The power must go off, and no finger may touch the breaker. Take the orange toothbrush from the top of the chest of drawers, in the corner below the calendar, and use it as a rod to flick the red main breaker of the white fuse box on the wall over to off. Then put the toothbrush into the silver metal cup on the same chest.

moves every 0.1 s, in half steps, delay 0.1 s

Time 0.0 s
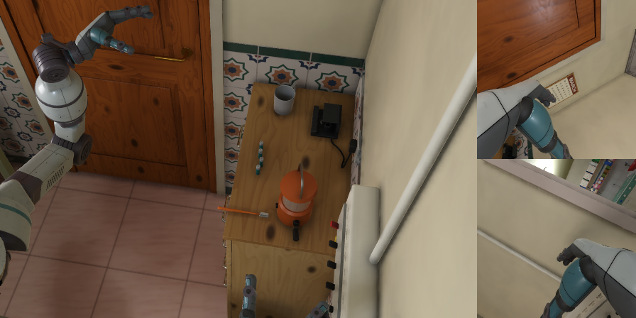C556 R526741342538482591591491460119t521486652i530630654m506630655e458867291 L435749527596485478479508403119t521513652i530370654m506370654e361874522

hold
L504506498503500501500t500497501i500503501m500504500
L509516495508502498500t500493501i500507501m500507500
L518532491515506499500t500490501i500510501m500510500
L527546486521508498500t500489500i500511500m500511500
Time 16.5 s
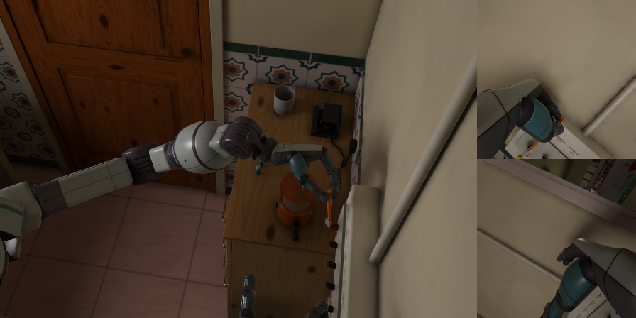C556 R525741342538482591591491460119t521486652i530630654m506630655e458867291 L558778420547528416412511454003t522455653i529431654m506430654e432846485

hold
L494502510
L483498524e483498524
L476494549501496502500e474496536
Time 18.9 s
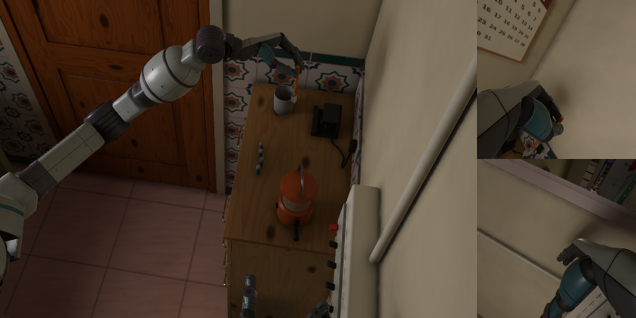C556 R526742342538482591591491460119t521486652i530630654m506630655e458867291 L544781526575539447439511422003t522455653i529431654m506430654e399837519

L505536608505480504500
L507540605505480502500
L506548603505478502500e496498505
L508558597505476504500t501475491i500516494m500508496e495500503
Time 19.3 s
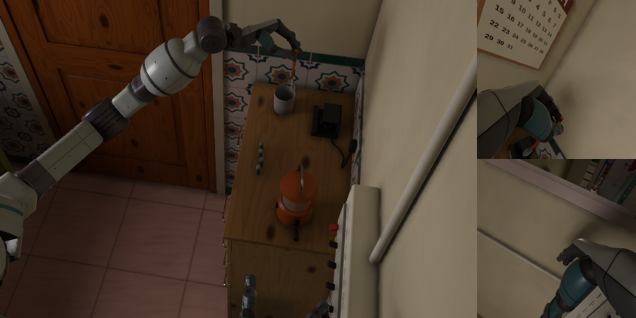C556 R526741342538482591591491460119t521486652i530630654m506630655e458867291 L544787549580542458449512415003t522455653i529431654m506430654e398836520

L508564593505476504500e498504501
L511578582505476504500e499514498
L511588573506476503500
L513596559506476503500
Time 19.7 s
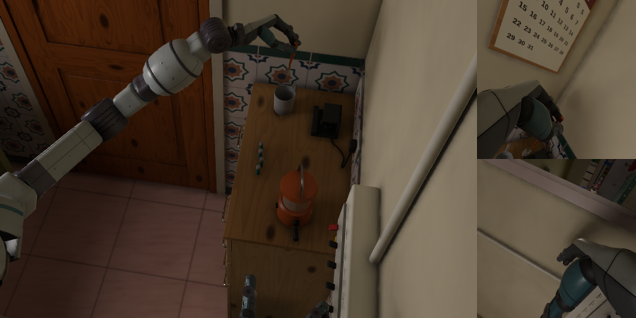C556 R526741342538482591591491460119t521486652i530630654m506630655e458867291 L546798566584545470460513409003t522455653i530431655m506430654e398837520

L513600547506478503500
L513596534504480503500
L510588524504482503500
L508572516504484503500
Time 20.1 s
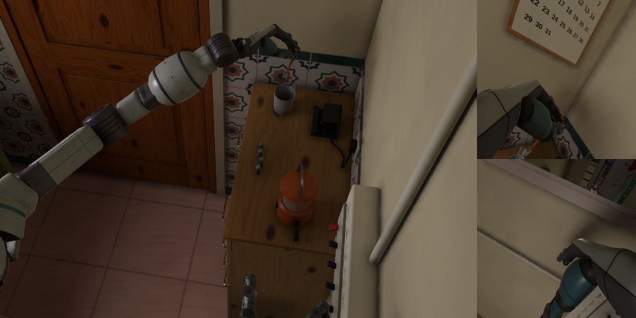C556 R526741343538482591591491460119t521486652i530630654m506630655e458867291 L548819579586548486475516404003t522455653i530431655m506430654e398843519

L506560512504488503500
L505542509503490501500e500512496
L503532505e499508498
hold
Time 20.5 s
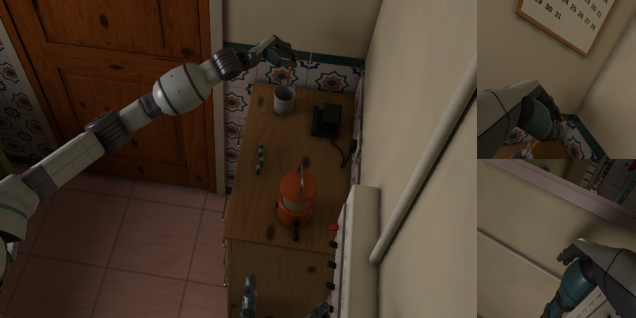C556 R526741342538482591591491460119t521486652i530630654m506630655e458867291 L549832583587550494483518403003t522455653i530431655m506430654e398849517

L500508500
hold
L500500500
hold
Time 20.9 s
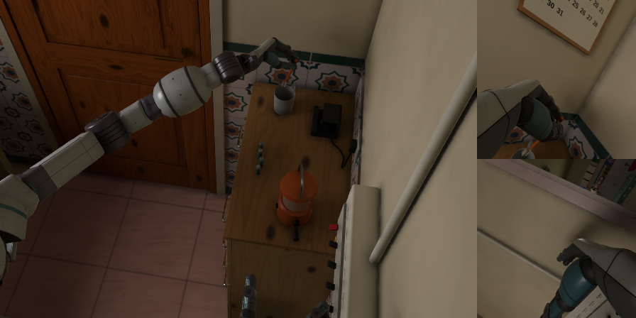C556 R526741342538482591591491460119t521486652i530630654m506630655e458867291 L550834583587550495485518403003t522455653i530431655m506430654e398849517

L502506499501498502500
L502518495504498503500
L506534490507498505500
L507548487512500505500
L509556486513500507500
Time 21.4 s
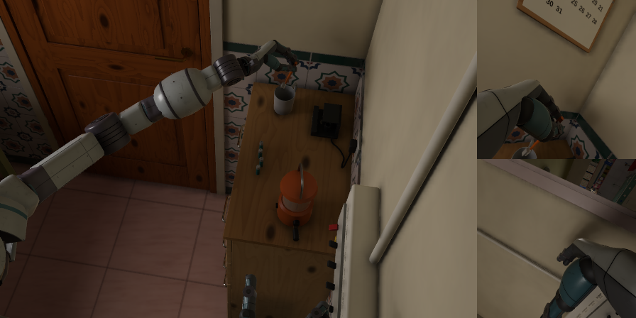C556 R526741342538482591591491460119t521486652i530630654m506630655e458867291 L550837582586551498485520403003t522455653i530431655m506430654e398851516

L505556488512498505500
L506554490510498506500
L505552493509498504500
L504554495507498505500
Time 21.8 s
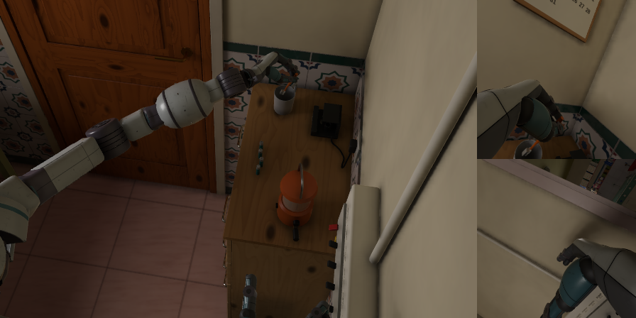C556 R526741343538482591591491460119t521486652i530630654m506630655e458867291 L551848580584555502485527405003t522455653i530431655m506430654e397856515

L503554496507498505500e497518495
L503552496507498505500e497516495
L503546496506498503500e497516495
L503538494506498503500
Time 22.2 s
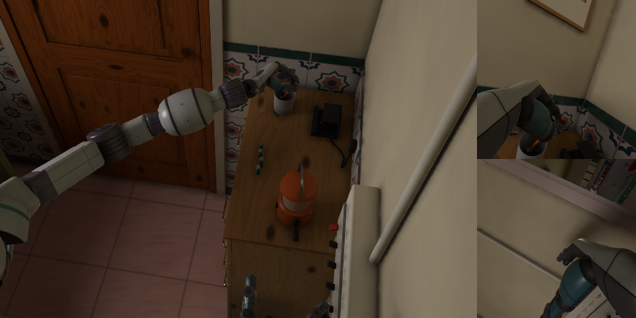C556 R526741342538482591591491460119t521486652i530630654m506630655e458867291 L552858579582557506485531406003t522455653i530431655m506430654e397860513

L501530497
L501518497504500503500
L500508500
hold
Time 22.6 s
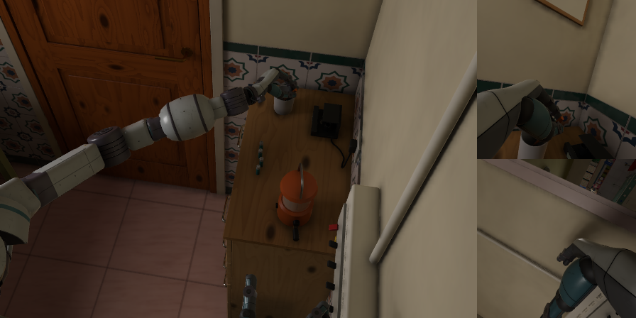C556 R526741342538482591591491460119t521486652i530630654m506630655e458867291 L552866579580559509485534407003t522455653i530431655m506430654e397863512

hold
hold
Lt501481493i500512495m501506497
L498500501t500494498i500504498m500502499
L496498500t500501500i500499500m500499500
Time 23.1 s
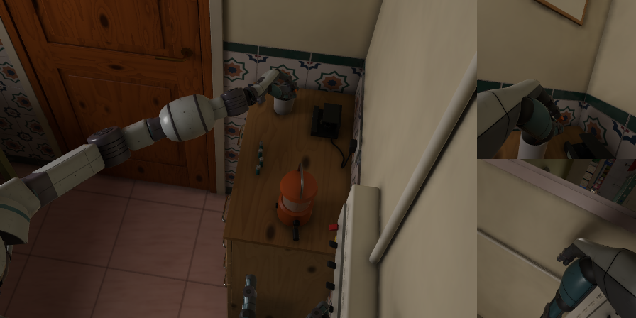C556 R526741342538482591591491460119t521486652i530630654m506630655e458867291 L552866579580559509485535407003t522455653i530431655m506430654e397863512

hold
L497496499i500499500m500499500
L496496500t500500499i500499500m500499500
L491492500t500502500i500497500m500497500
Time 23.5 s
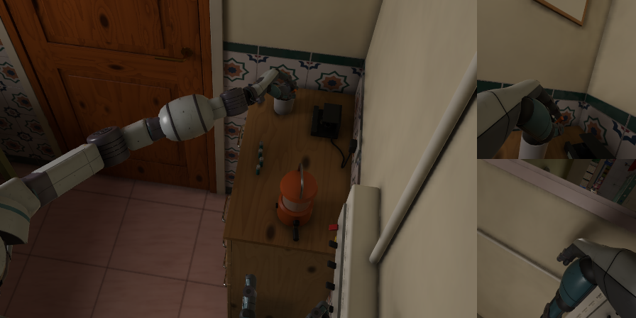C556 R526741342538482591591491460119t521486652i530630654m506630655e458867291 L551865579580559509485535407007t522457654i530429655m506429654e397863512

L487488500t500506500i500492500m500494500
L478482498t500510500i500490500m500491500
L471474497t500511500i500489500m500489500
L462466497t500511500i500490500m500488500
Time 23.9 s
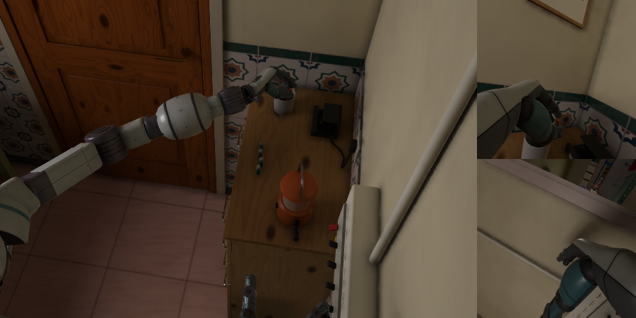C556 R526741343538482591591491460119t521486652i530630654m506630655e458867291 L549863579580559509485535407019t522462653i530422655m506423654e394863514

L455458496t500510500i500489500m500488500
L454458495t500511500i500489500m500488500
L454458495t500511500i500489500m500489500e450482530
L459462494t500512500i500489500m500489500
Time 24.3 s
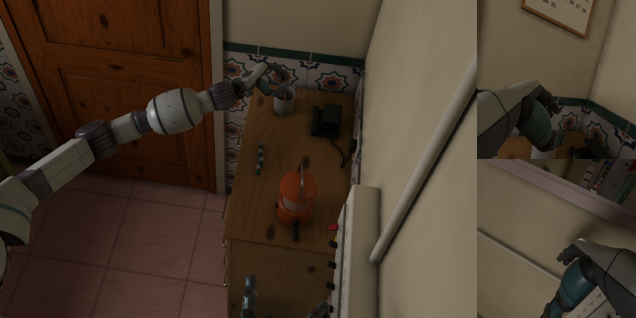C556 R526741342538482591591491460119t521486652i530630654m506630655e458867291 L541856577580559510485535407045t521475653i530409655m506409654e385862519

L462466497
L469474496
L474476498
L483482498
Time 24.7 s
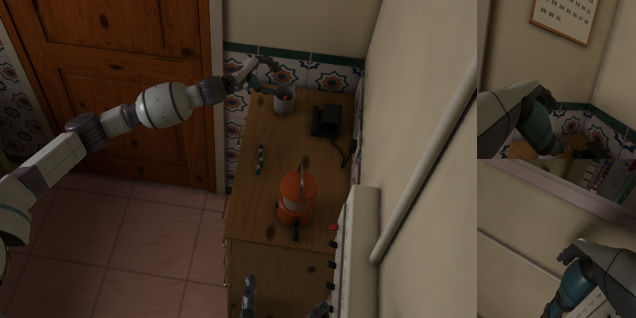C556 R526741342538482591591491460119t521486652i530630654m506630655e458867291 L533849577580559509485535407067t521486653i530399655m506398654e377859524

L487486500
hold
hold
hold
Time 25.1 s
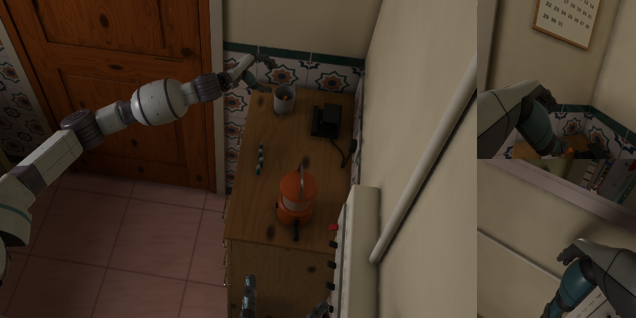C556 R526741342538482591591491460119t521486652i530630654m506630655e458867291 L530846576580559509485535407068t521486653i530398655m506398654e374858525

hold
L500500500
hold
hold
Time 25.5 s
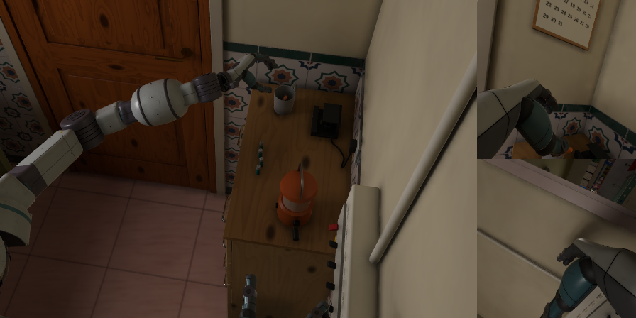C556 R526741343538482591591491460119t521486652i530630654m506630655e458867291 L530846576580559509485535407068t521486653i530398655m506398654e374858525

hold
hold
hold
hold
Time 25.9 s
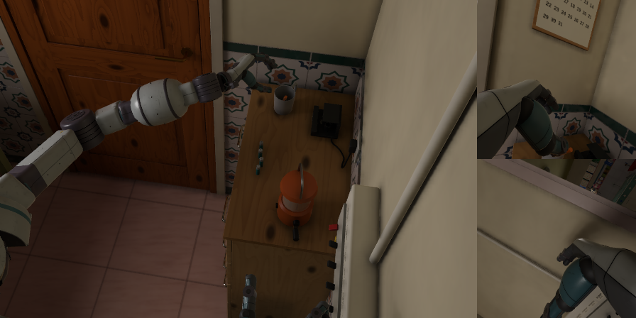C556 R526741342538482591591491460119t521486652i530630654m506630655e458867291 L530846576580559509485535407068t521486653i530398655m506398654e374858525

done
